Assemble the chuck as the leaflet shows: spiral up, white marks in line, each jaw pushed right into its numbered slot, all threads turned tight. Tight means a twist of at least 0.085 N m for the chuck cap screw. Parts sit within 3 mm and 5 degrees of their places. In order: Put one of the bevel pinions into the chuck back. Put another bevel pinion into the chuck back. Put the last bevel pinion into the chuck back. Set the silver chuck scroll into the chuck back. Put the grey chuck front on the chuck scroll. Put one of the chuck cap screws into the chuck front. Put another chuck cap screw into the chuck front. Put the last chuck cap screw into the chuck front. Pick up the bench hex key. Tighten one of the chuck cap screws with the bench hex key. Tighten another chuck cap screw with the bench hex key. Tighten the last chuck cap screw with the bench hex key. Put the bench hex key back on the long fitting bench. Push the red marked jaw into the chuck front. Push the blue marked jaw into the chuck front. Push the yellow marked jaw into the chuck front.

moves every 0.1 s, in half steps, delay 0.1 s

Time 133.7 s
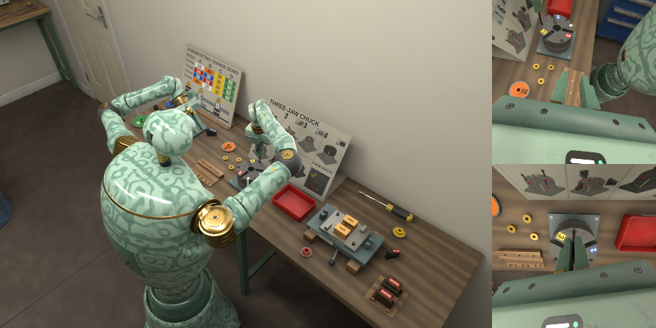C544 R508764536500600499581500442005e530712467 L445743550552571451431500427022e349728565

R501504502500618500500
R501504502500616500500
R501504502500616500500
R503504501502618499500e501530502
R503504501502618499500
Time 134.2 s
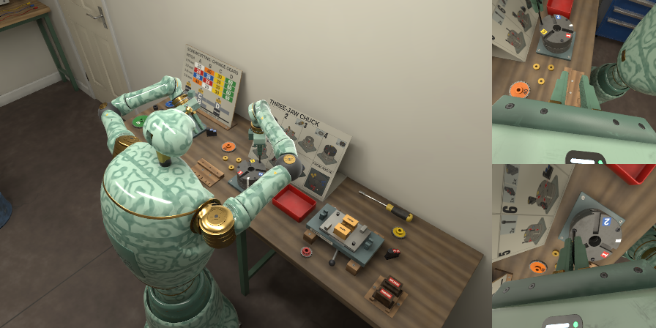C544 R508764536500600499485499401005e530717467 L445743550552571451431500427022e349728565

R503504501502618499500
R501504502503618501500
R501502502503610501500
R503502501502568499500
R504502503502524499500
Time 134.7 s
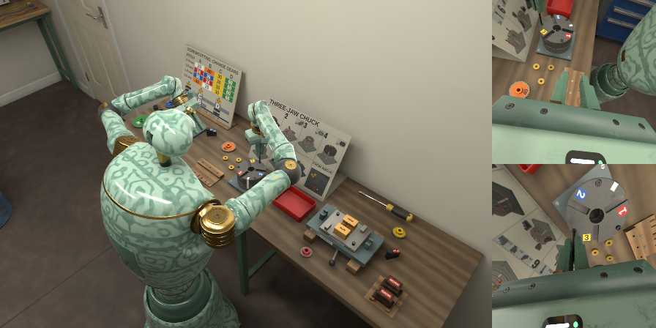C544 R507764536500600499404500473005e529724468 L445743550551571451431500427022e349729565

hold
hold
R503496501502500499500
R503488501502492499500
R503486501502452499500
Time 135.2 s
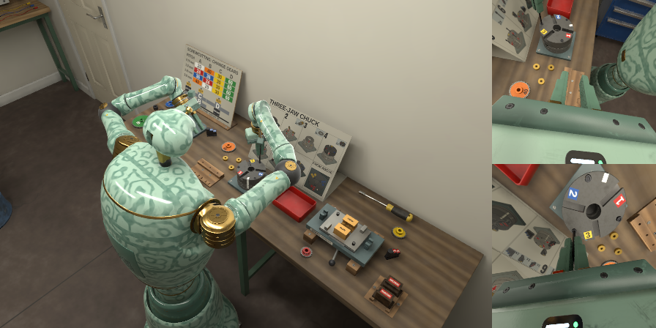C544 R508763536499600499403499475005e529723468 L445744551551571451431500427022e349729565

R500490500502408499500
R499492498500388500500
R499496498499384498500e501480497
R500498500500384500500
R500496500500384500500
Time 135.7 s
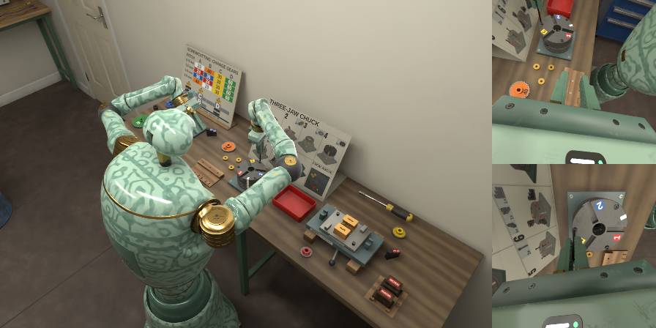C544 R508762536500600500458500409005e530718468 L445743550551571451431500427022e349728565

R500496500500384500500
R499498498500384500500
R499498498500384500500
R500496500502384499500
R500496500500384500500
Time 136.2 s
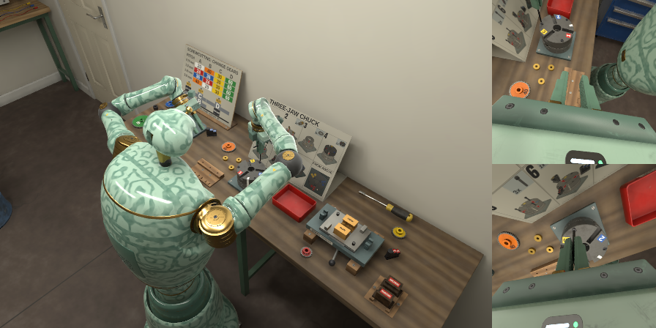C544 R508761536500600500571500429005e529711467 L445744550551571451431500427022e349728565

R499496498500384500500e499488498
R499496498500384500500
R499498498500384500500
R500498500501384502500
R500496500501384502500
